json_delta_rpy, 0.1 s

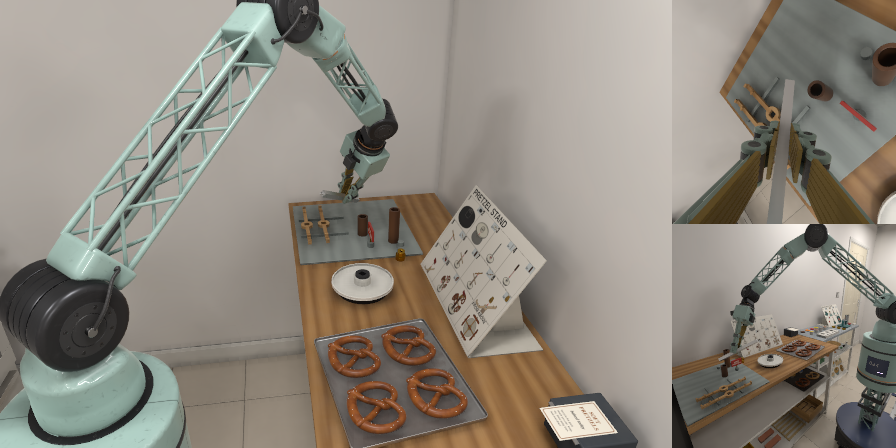R 815 -560 187, 49 19 -85, -72 -47 -52, 15. Base. Camera -647 -336 862, 88 -11 -47, -14 -99 -2

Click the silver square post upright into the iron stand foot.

{"arm": {"position": {"x": -10.9, "y": -0.7, "z": 2.0}, "rotation": {"roll": 3.0, "pitch": 0.8, "yaw": -2.7}, "grip": 0.00}}
